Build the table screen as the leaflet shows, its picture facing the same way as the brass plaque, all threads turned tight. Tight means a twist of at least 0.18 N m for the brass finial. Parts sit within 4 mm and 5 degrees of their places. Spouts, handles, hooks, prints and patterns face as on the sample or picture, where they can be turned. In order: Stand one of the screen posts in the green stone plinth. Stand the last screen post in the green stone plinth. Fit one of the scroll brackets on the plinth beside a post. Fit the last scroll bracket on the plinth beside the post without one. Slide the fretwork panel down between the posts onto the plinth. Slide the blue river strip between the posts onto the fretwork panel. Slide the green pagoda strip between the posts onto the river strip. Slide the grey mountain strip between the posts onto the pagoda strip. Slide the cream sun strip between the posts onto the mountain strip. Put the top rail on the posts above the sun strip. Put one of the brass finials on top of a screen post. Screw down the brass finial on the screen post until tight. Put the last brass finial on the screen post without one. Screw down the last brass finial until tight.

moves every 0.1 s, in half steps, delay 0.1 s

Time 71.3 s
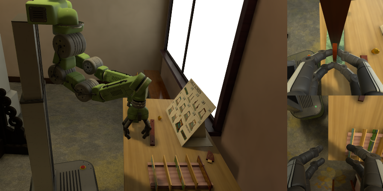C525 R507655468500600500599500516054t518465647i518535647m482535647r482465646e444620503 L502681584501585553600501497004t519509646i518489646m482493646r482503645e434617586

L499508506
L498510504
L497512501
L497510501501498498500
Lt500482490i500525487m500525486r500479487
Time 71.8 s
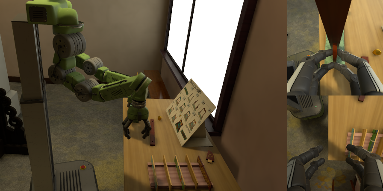C525 R507655468500600500599500516054t518465647i518535647m482535647r482465646e444620503 L503683585501585553600501497004t519509646i518489646m482493646r482503645e434618586

L496506503500500500500t500478488i500529483m500529482r500474483
Lt500475485i500534479m500533478r500470479
Lt499473483i500538475m500537474r500467475
L496506503t499469479i500543469m500542467r500462469
L495512502t499468478i500544467m500543465r500461467
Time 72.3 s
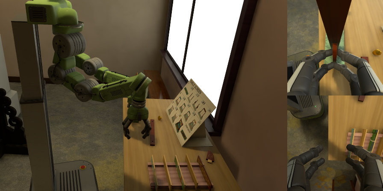C525 R506655468500600500599500516054t518465647i518535647m482535647r482465646e444620503 L503684585501584554600500498003t519508646i518489646m482493646r482502644e435619586

L495520502t500468478
L495526502
L494530503
L494532503
L493534505
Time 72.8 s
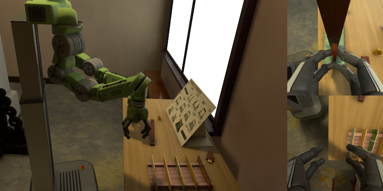C525 R506655468500600500599500516054t518465647i518535647m482535647r482465646e444620503 L503686585501584554600500498002t519507646i518489645m482493646r482502644e435620586

hold
hold
hold
L495510502
L497502501t500475485i500536478m500535476r500469478
L499502502t500491496i500514495m500513494r500488494
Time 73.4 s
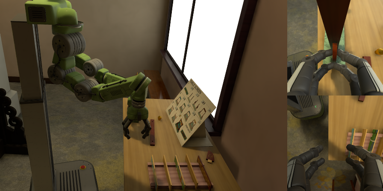C525 R506655468500600500599500516054t518465647i518535647m482535647r482465646e444620503 L503688585501584554600500498002t519508646i518489645m482493646r482502644e435620586

Lt500501500i500501500m500499500r500500501
Lt500501500i500499500r500501500
Lt500502500i500499500m500499500r500501500
Li500499499m500499499r500502499
Lt500505500i500495500m500495500r500507500
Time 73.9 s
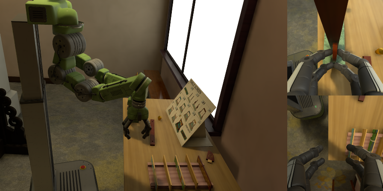C525 R507655468500600500599500516054t518465647i518535647m482535647r482465646e444620503 L503688585500584554600501498008t519511646i518487646m482490647r482504645e435620586

Lt500507500i500493500m500494500r500510501
Lt499505500i500495500r500510501
Li500499500m500497500r500507501
L497496501t500503500i500499500m500496500r500507501
L497490496i500499501m500496500
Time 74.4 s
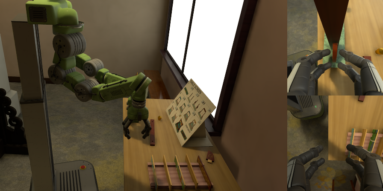C525 R506655468500600500599500516054t518465647i518535647m482535647r482465646e444620503 L503688585501585553600501498020t518517646i518481646m482484647r482515646e435620586

L497482489
L497468480
L498456474r500501500
L498460478
L497474485
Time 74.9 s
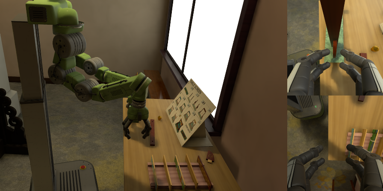C525 R507655468500600500599500516054t518465647i518535647m482535647r482465646e444620503 L503681580501585553600500498024t519519646i518480647m482480647r482519646e436617584

L497488494
hold
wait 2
L497498501
L497490501
L497476501
